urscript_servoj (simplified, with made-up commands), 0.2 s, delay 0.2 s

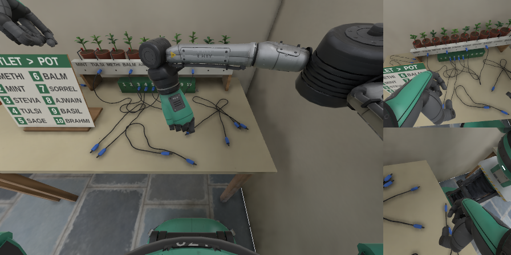R joints 104 8 -95 85 -74 102 48, 437 30 156, 35 9 -93, -80 -49 -35, 14, tips 17 27 106, 17 67 108, 6 44 74, -10 40 66, -21 39 60. L joints 118 75 -79 95 -78 93 -129, 476 334 370, -19 -46 -87, -91 -25 34, 15, tips 17 -26 106, 17 -68 108, 7 -44 74, -10 -40 66, -21 -40 59. Torso joints 242. Base. Head 0 43. Camera 137 0 489, 64 0 -77, 0 -100 0
right: servoj([1.8161, 0.1451, -1.6660, 1.4806, -1.2978, 1.7715, 0.8414])
right: rq_move(218)
right: set_thumb([0.017, 0.027, 0.106])
right: set_index([0.017, 0.067, 0.108])
right: set_middle([0.006, 0.044, 0.074])
right: set_ring([-0.010, 0.040, 0.066])
right: set_little([-0.021, 0.039, 0.060])
left: servoj([2.0554, 1.3050, -1.3804, 1.6608, -1.3680, 1.6296, -2.2585])
left: rq_move(216)
left: set_thumb([0.017, -0.026, 0.106])
left: set_index([0.017, -0.068, 0.108])
left: set_middle([0.007, -0.044, 0.074])
left: set_ring([-0.010, -0.040, 0.066])
left: set_little([-0.021, -0.040, 0.059])
set_torso([0.242])
set_base([0.000, 0.000, 0.0000])
set_head([0.0011, 0.7495])

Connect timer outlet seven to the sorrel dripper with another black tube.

right: servoj([1.7721, 0.0933, -1.6843, 1.3552, -1.2177, 1.7840, 1.0767])
right: rq_move(219)
right: set_thumb([0.017, 0.026, 0.107])
left: servoj([2.0459, 1.3028, -1.3757, 1.6342, -1.3609, 1.6361, -2.3661])
left: rq_move(215)
left: set_middle([0.007, -0.044, 0.075])
left: set_ring([-0.010, -0.040, 0.065])
set_base([0.000, 0.000, 0.0001])
